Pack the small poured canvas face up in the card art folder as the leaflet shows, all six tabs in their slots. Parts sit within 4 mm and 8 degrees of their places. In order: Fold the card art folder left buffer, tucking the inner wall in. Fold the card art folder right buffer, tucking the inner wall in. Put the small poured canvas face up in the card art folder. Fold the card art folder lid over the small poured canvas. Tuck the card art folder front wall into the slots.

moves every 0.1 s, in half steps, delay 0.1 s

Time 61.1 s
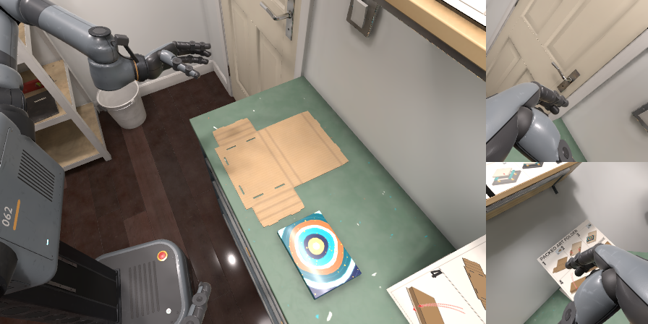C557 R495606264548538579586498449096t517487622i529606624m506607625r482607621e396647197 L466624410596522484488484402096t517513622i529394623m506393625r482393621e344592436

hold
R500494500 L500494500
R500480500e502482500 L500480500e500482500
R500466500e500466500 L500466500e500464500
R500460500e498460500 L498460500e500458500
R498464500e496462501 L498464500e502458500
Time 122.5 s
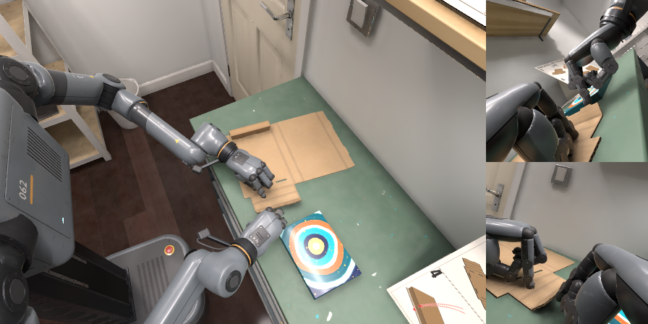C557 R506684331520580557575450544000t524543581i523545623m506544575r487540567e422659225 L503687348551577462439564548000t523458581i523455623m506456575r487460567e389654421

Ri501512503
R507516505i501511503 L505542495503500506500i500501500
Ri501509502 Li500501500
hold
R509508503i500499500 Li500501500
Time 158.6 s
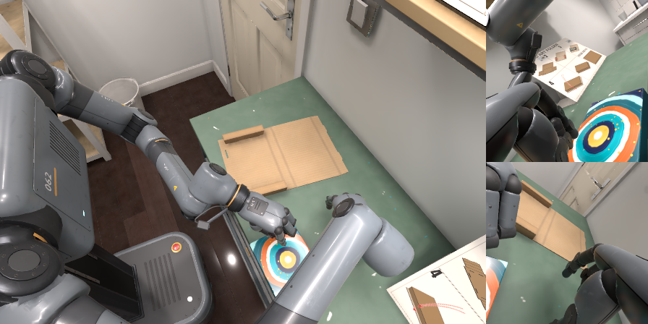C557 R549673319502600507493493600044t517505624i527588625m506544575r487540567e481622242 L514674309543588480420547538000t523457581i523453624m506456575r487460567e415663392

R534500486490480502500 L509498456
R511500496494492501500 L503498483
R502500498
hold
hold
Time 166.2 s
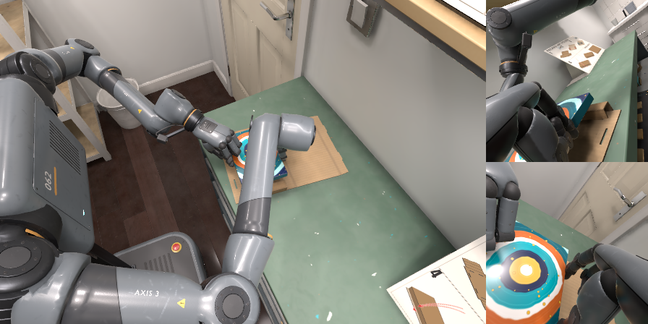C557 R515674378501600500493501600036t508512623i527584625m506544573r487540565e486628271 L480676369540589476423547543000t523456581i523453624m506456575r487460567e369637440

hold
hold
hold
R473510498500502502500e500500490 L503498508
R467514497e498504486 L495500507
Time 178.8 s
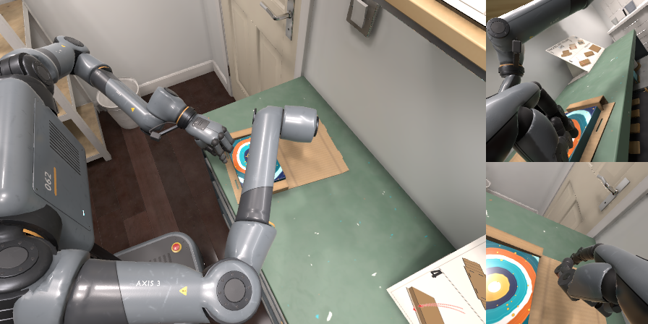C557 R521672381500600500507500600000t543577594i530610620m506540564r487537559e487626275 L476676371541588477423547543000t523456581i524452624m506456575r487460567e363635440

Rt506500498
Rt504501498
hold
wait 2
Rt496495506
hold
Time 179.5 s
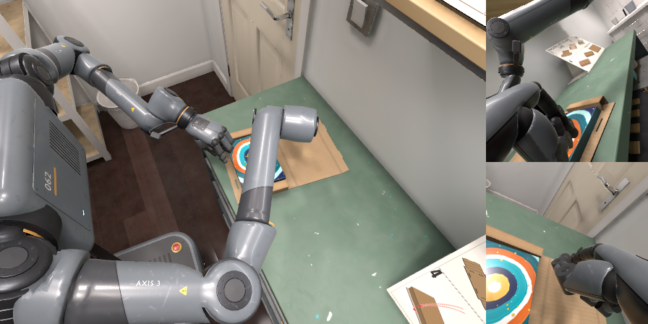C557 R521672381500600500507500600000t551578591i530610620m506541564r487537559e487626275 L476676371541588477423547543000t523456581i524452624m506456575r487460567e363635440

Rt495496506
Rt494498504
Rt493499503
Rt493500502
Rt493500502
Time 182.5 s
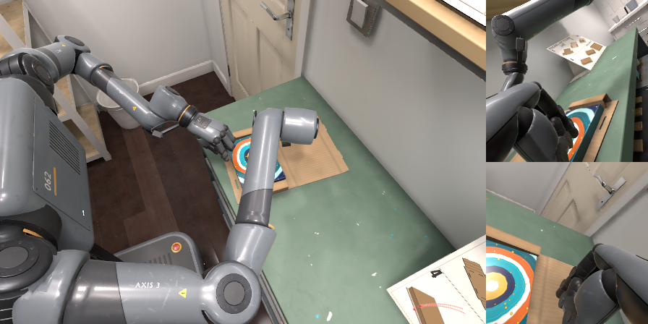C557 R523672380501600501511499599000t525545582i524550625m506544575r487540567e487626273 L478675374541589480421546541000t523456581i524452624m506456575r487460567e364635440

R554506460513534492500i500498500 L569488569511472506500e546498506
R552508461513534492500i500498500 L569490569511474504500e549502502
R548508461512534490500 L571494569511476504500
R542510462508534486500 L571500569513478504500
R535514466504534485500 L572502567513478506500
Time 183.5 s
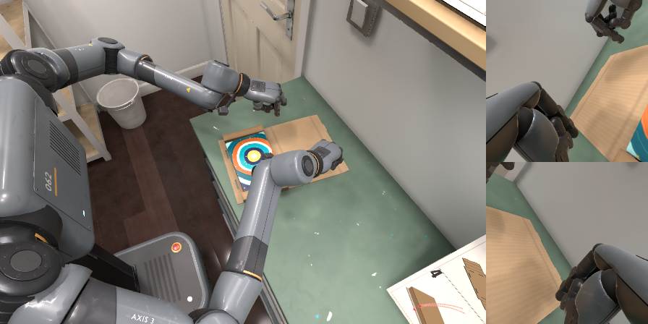C557 R547677360529596505565477572000t524544581i523547624m506544575r487540567e478640259 L517676413533593516406531512000t523456581i524452624m506456575r487460567e393637438

R518526477498530486500 L557540535510488498500
R513530482498518490500 L534540519e527516477
R506534489 L512536510502498500500
R503536493 L501534504
R501534496 L498534502
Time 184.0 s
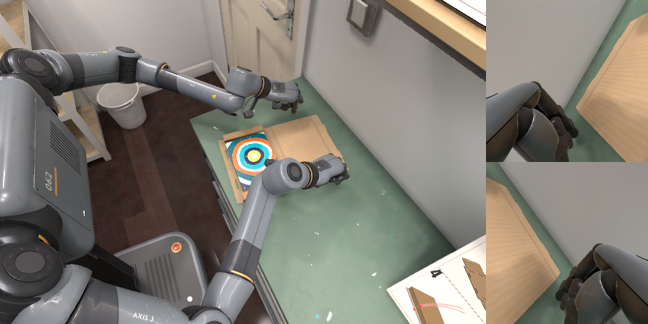C557 R551685354539592497576470558000t524544581i523547624m506544575r487540567e473647261 L529685422530592525405530505000t523456581i524452624m506456575r487460567e404641432

R499522496 L498522500
R499524496498502502500 Li500501500
Ri500501500 Li500503499
Ri500500501
R502522500 L504518499i500504499
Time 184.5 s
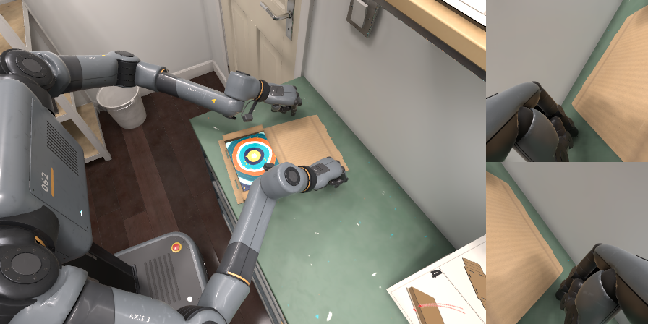C557 R551687354540592498576468557000t524544581i524548624m506544575r487540567e472649261 L529687422531592525405531505000t523456581i524451625m506456575r487460567e404642431

R497518507 L509512490
R492512515i500499499 L511508482i500504499
R491510520498500502500 L511508480500502502500
R495510517 L508508485
R496510515i500499500e506496509 L504508485
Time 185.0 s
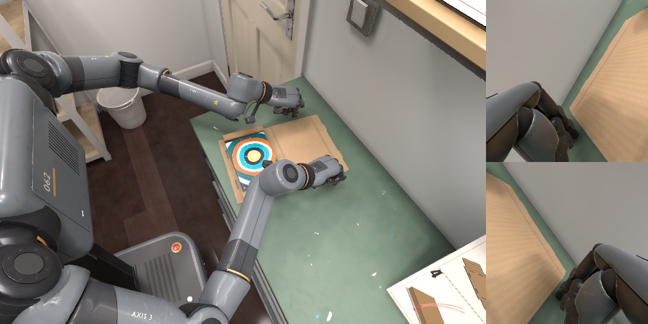C557 R550687356540592497576469557000t524543581i523547624m506544575r487540567e472649263 L530687419531592525405530505000t523456581i523455623m506456575r487460567e406643430

R496510513 L502508487496500501500i500501500
R497508507507500505500i500501500 L503506493485500496500
R497508505514500508500 L502506500472502493500i500499500
R496508503517498507500i500501500 L500504500466502492500
R496506503517498507500i500499500 L500502500466500490500
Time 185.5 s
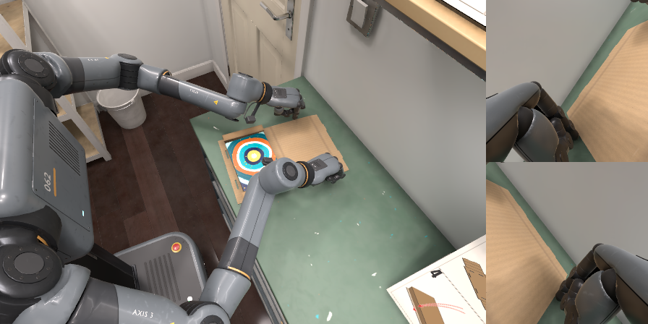C557 R550687357538593501577468555000t524544581i523546623m506544575r487540567e472649263 L531687418533593516406533502000t523457581i523456623m506456575r487460567e405644430

R496502503515498506500 L500500498468500489500
R497498505513498504500i500500501 L502496498468502489500i500498501
R497494505513498504500i500502501 L500494498468502489500
R495490505511498504500 L500492498468500489500
R495488505509500503500i500503501 L501492496468500489500i500497501
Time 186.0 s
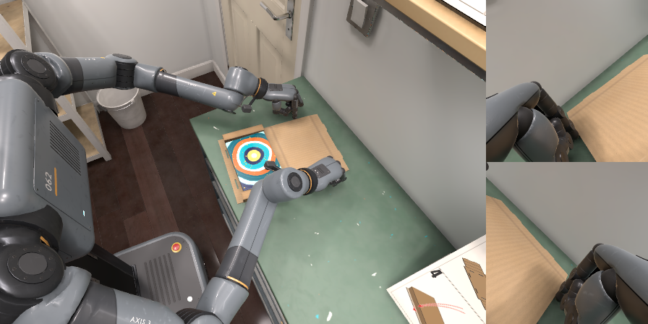C557 R550687357534593513578464551000t524543581i523545623m506544575r487540567e470651259 L531687418541590488409541491000t523457581i523455623m506456575r487460567e400645431

R495488507507500503500 L501492494468502489500
R495488507506498501500 L501494494468502489500i500496501
R495486509506498501500i500503501 L501492494468502489500i500496501
R495486509 L503490491468502491500
R495484509i500504502 L502490489468504493500i500495502
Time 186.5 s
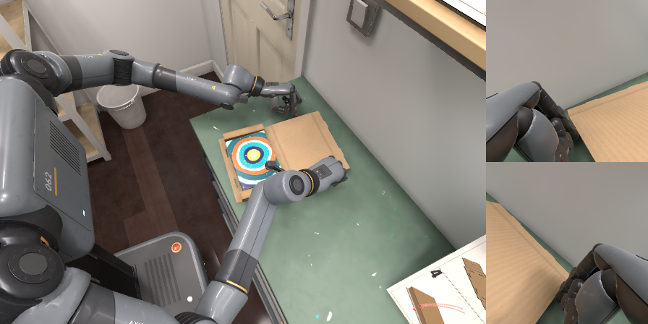C557 R550684357532593518579463549000t524544581i523544622m506544575r487540567e470651258 L531686418549579463413544479000t523457581i523454623m506456575r487460567e398642433

R493486509 L502492489468504493500
R493486509i501506503 L505492491468504493500
R495488509 L504492489469506495500
R497490509i501507502 L503492493471506497500
R499492504i500506501 L502494500473506498500i500499500
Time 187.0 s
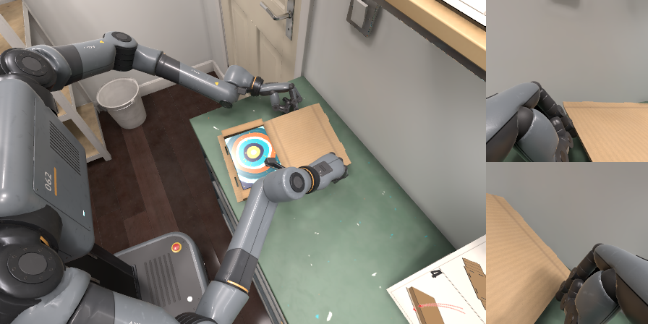C557 R550681357532593519579463549000t524544581i523547624m506544575r487540567e471650258 L531683417551562441414541469000t523456581i524451624m506456575r487460567e404631438

R498492502 L502496498475508498500
R500492498i500505501 L502494500473510498500
R499494496 L500494502473510498500
L500494502484506499500
Ri500503501 L500498500
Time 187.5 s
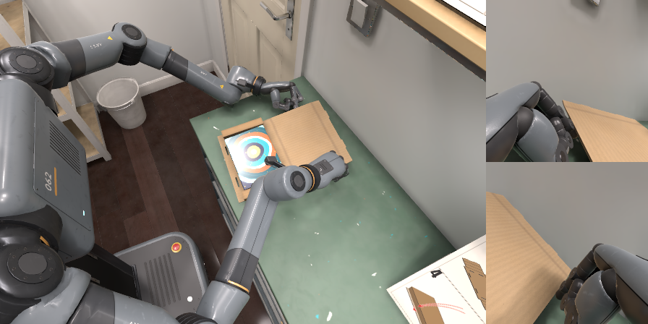C557 R550679357532593519579463549000t524543581i524549624m506544575r487540567e471649257 L531681417547544424413534465000t523456581i524452624m506456575r487460567e412626436

R500498498i500501500
hold
Ri500499500
hold
hold
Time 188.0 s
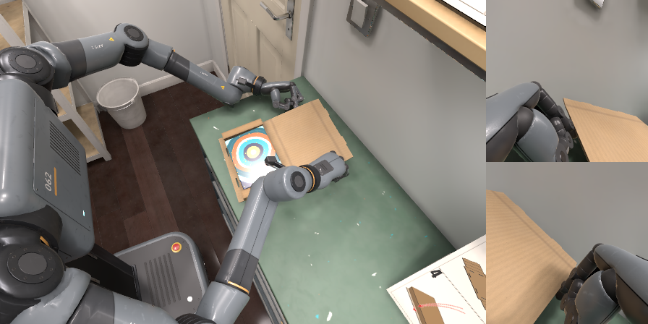C557 R550679357532593519579463549000t524543581i524548624m506544575r487540567e471649257 L531681417547542422412533465000t523456581i524452624m506456575r487460567e413626436

R501496494i500499500
R502490487
R494470487494496499500
R478454492489490498500e516470475
R445460499491486497500e504478467
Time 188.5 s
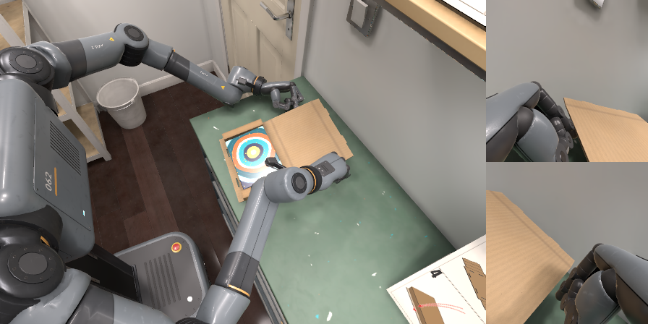C557 R549676355532593518578464550000t524544581i523547624m506544575r487540567e472648255 L531681417547542422412533465000t523456581i524452624m506456575r487460567e413626436

R412474505495480497500e489492459
R394482508498478498500e481500459
R394484508500478498500e482500465
R396488512500478498500
R397496513502478500500
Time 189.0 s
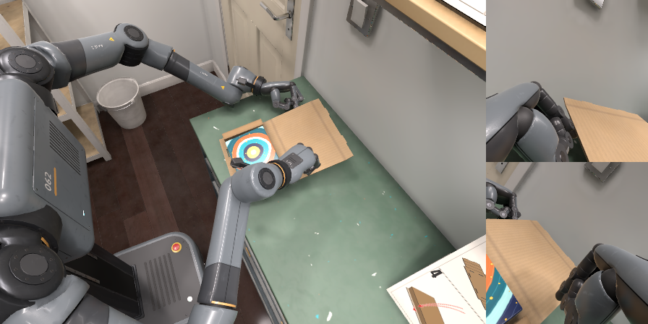C557 R527668356531593520567463565000t524543581i523547624m506544575r487540567e469645245 L531681417547542422412533465000t523456581i524452624m506456575r487460567e413626436

R395508516506478501500
R397516517508480501500 Li500497500
R397520517510480500500
R400520519510482500500e459528487
R398524521510482500500e458528491
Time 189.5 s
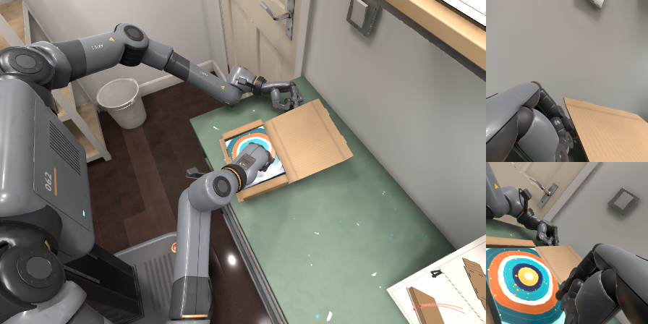C557 R498671361527591531553459574000t524543581i523547624m506544575r487540567e460651239 L531681417547542422412533465000t523456581i524452624m506456575r487460567e413626436

R406526520510482500500e458528493
R439536521508484501500
R475542518504490499500 Li500497501
R494530511 L500500500
hold
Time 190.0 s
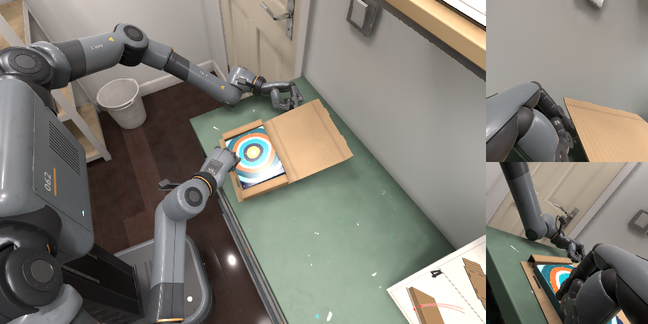C557 R478679366523588541542453578000t524543581i523547624m506544575r487540567e451658239 L531681417547542422412533465000t523456581i524452624m506456575r487460567e413626436

Li500498500
Li500499500
hold
Li500497500
R502500500
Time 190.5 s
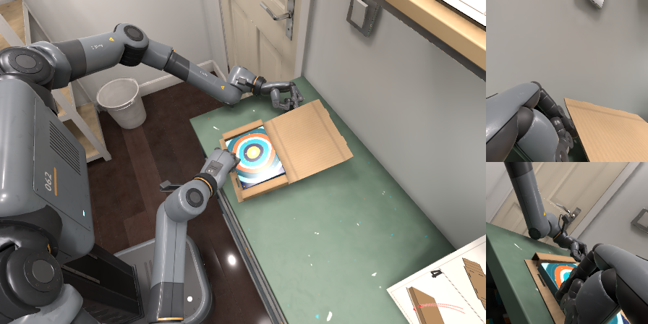C557 R478680367522588541541453578000t524543581i523547624m506544575r487540567e450658239 L531681417547542422412533465000t523456581i524452624m506456575r487460567e413626436

R502498500
hold
hold
hold
R505512503 Li500496501
R511522504
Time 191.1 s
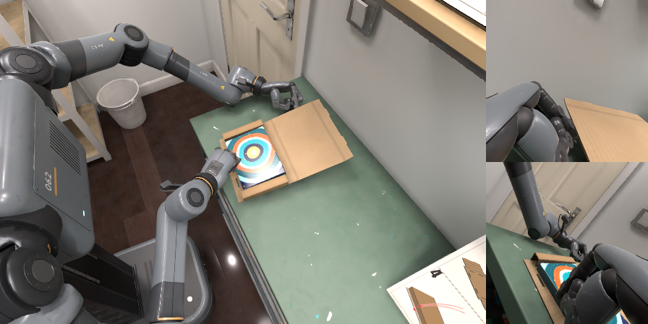C557 R479680367522588541541453578000t524543581i523547624m506544575r487540567e451658239 L531681417547542422412533465000t523456581i524452624m506456575r487460567e413626436

R511526506
R511526506
R509522505
R504516501
R504514499
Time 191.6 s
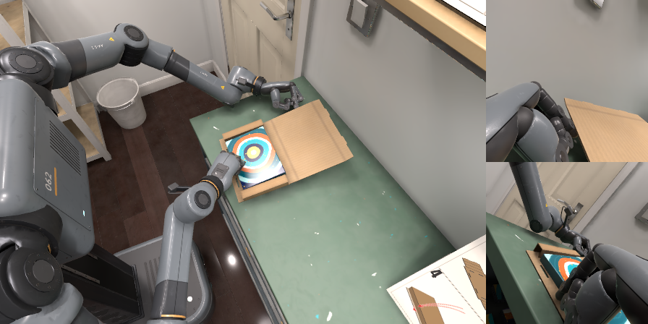C557 R481687368522588541541453578000t524543581i523547624m506544575r487540567e449660241 L531681417547542422412533465000t523456581i524451624m506456575r487460567e413626436

R504520499
R506526501
R508532501
R508534501
Ri500501500
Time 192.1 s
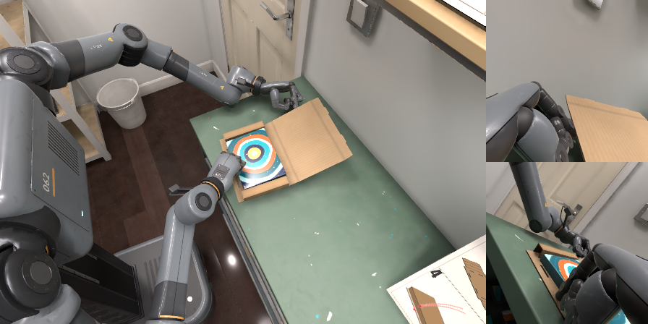C557 R482687369523587543540451577000t524543581i523547624m506544575r487540567e448661241 L531681416547542422412534465000t523456581i524451624m506456575r487460567e413626436

R508532501494502503500
Ri500502501
Ri500501500
L504496501500502502500
Ri500502501 L508470499503508506500
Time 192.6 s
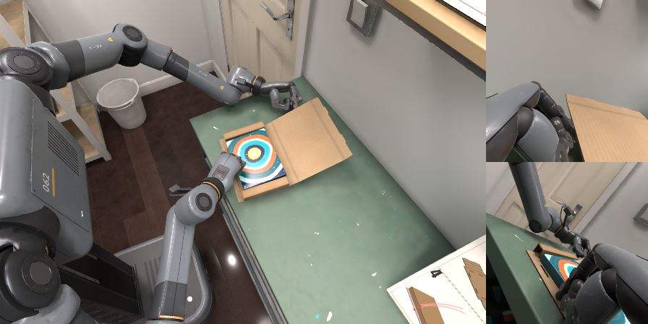C557 R482687369522587543541451577000t524543581i523547624m506544575r487540567e448661241 L531681416547542422412534465000t523456581i524451624m506456575r487460567e413626436

Ri500501500 L507444495504512510500i500496501
L490432490504512510500
Ri500503501 L468438489503510508500
Ri500502501 L453446486501508506500
L444454479501506504500
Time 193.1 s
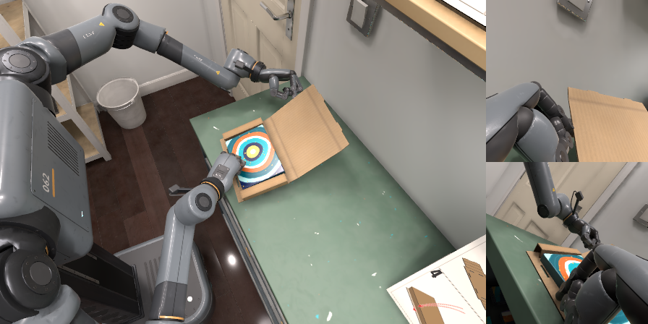C557 R482687369522587544540451577000t523543581i523546623m506544575r487540567e448661241 L527667414538547420408529474000t523456581i524450625m506456575r487460567e409613442

Ri500503501 L437466476505504503500
Ri500502500 L435472477509504503500i500498500
L435478477513500502500
Ri500503501 L439484478518498501500i500498500
Ri500502501 L450486482522498500500
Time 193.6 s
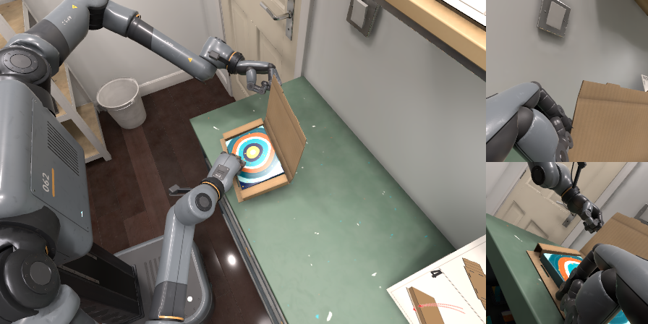C557 R482687368523587543541451577000t523543581i523547624m506544575r487540567e448661241 L509656408535553423407528477000t523456581i524450625m506456575r487460567e390604448

L463490486522496500500
R506530501i500502500 L469494485522498500500
Ri500501500 L469498483528502497500
L469500483533504492500i500499500
Ri500501500 L468504481535504490500
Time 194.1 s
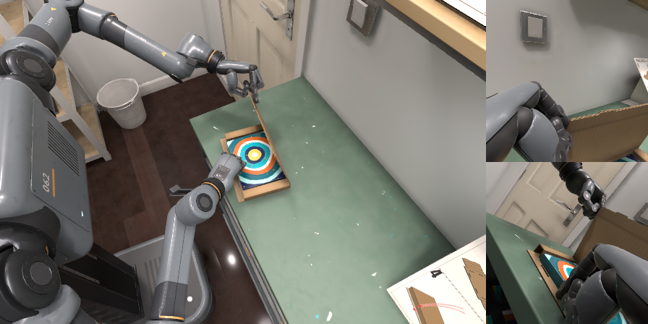C557 R482688369522587543541451577000t524543581i524548624m506544575r487540567e448661241 L498653403537569438408534483000t523456581i524450625m506456575r487460567e373608449

L470506479535506490500
L478512479533510492500
L486516476534516494500t501499499
L491518471534518494500
Ri500503500 L492520467534520496500i500501499
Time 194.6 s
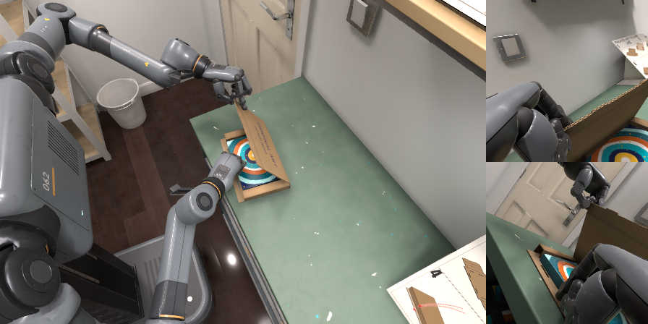C557 R482688369522588543541452577000t523543581i523547623m506544575r487540567e448660241 L490655400540583461410544503000t521457581i524448625m506456575r487460567e365614447

Ri500503501 L498522464530524495500i500502499
Ri500504501 L506526464524530496500t503497498i500502499
Ri500505501 L511528468522532496500t504497498
Ri500505501 L512528474520530497500t505497498
L509522494514518498500t504497498i500499500
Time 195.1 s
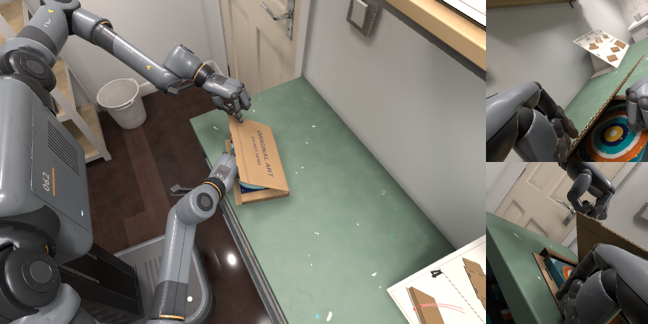C557 R482688368523587543541452577000t523543581i524548624m506544575r487540567e448661241 L488661393537589474418545537000t522456581i524452624m506456575r487460567e372607449

Ri500504501
R501530504 L501504508
Lt501498499
R501528504i500505501 L503504506
R492514501496510501500
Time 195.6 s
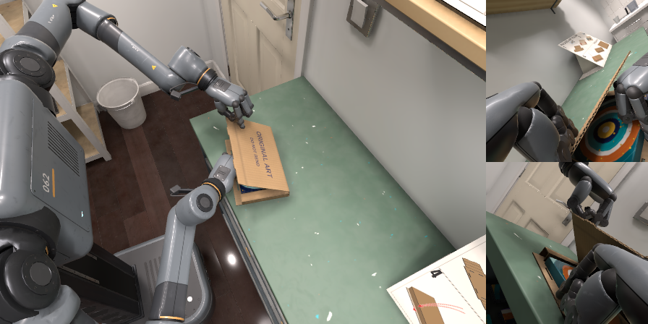C557 R482688368523587543541451577000t524543581i524549624m506544575r487540567e448661241 L489664392536590477422543546000t525455580i524451624m506456575r487460567e377603449

R481496497498522500500e455528512 Lt500499499
R459476483502528498500e433530501
R437458464505528495500i500503500e414522486 L500500498
R451462448508522499500i500499500 L501506492500510498500t499499499
R480478443511514502500i500498499 L503514493500518498500
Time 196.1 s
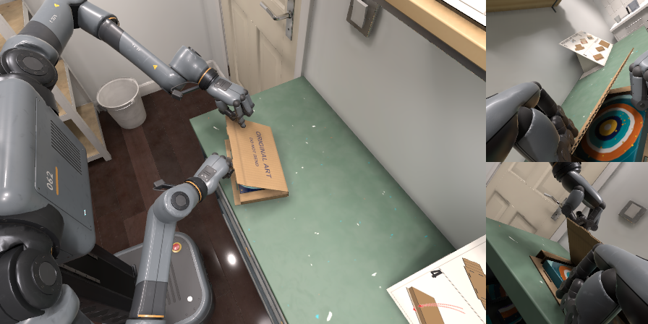C557 R474683364531587539554450568000t524544581i524550625m506544575r487540567e435666241 L489665393536590476422543546000t525455580i524451624m506456575r487460567e376604449

R498488441511510502500 L512520498502520498500
R507492434513510504500i500498499 L507528503502518498500
R513492419517510507500 L494536503502514498500t500499500i500501500
R522494413522510508500e432450434 L484542501502510500500t500501500
R539502418522512510500e439458454 L484546499t500501500i500502499
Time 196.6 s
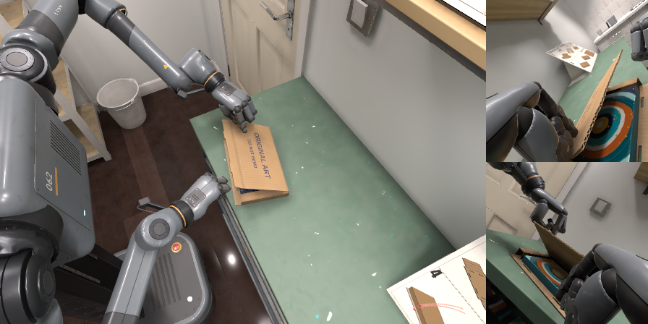C557 R473678346532583546563445555000t524544581i523547623m506544575r487540567e418659225 L490670392534590471432544558000t524455580i524452624m506456575r487460567e387593448

R561512439518512513500e466478479 L488548500i500503499
R577520465515512516500 L492544501498502500500i500504499
R586522483511512518500 L496538501
R588522491511510518500 L496534501500504498500t500499500i500504498
R568516493509508515500 L496524501500504498500i500504498
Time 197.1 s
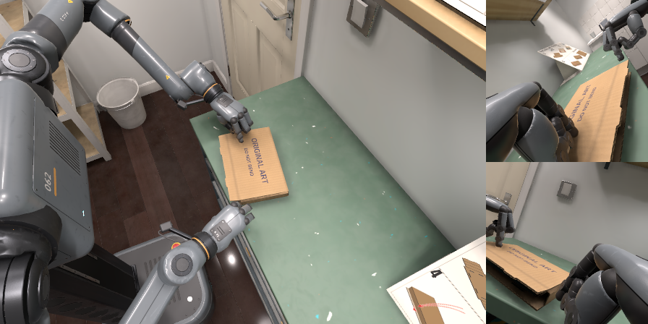C557 R490681332527578556575447539000t524544581i523547623m506544575r487540567e415654219 L487681391533589470434545560000t523456581i524451624m506456575r487460567e388599448

R534510494 L496526501500502502500
R510504498 L498526500i500503499
hold
hold
Li500504499
